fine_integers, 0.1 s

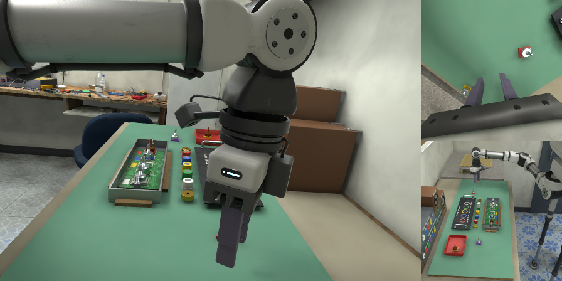R 695 -385 81, 0 1 -100, 62 79 0, 35. Base. Camera 579 -616 272, 29 92 -27, 95 -27 12
69519,-38458,8118,-10234,-29658,-103,3523,0,0,0

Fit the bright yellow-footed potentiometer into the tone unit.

68285,-43545,8018,-10899,-29483,-1,3523,-22,-4,0
